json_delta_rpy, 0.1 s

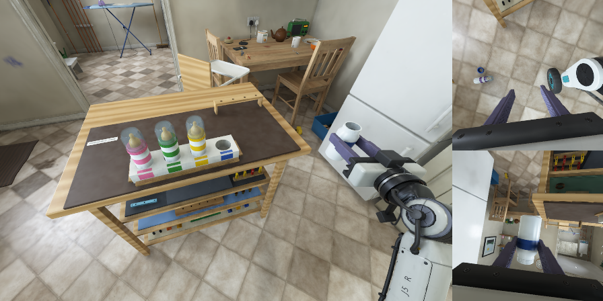R 519 -335 1019, 98 0 -20, 0 100 0, 53. L 77 392 522, -1 1 -100, 0 -100 -1, 69. Base. Head 0 46. Camera 150 0 1351, 70 0 -72, 0 -100 0

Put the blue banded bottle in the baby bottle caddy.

{"right": {"position": {"x": 0.4, "y": 0.4, "z": -0.1}, "grip": 0.31}, "base": {"forward": -0.2, "left": 0.0, "turn_left": 2.9}}
